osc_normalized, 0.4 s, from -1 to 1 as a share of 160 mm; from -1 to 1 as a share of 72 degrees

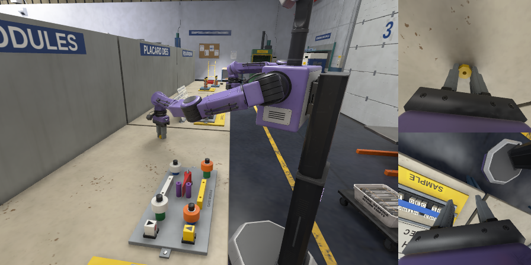R 459 -240 1032, 0 0 -100, -90 43 0, 50. L 646 233 877, 0 0 -100, 100 -10 0, 29. Base. Camera -170 977 1307, 56 -75 -35, -80 -60 2

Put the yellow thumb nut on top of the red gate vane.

[0.000, 0.000, 0.000, 0.000, 0.000, 0.000, -0.07, -0.098, 0.065, 0.363, 0.001, -0.001, 0.028, 1.00, 0.000, 0.000, 0.000]
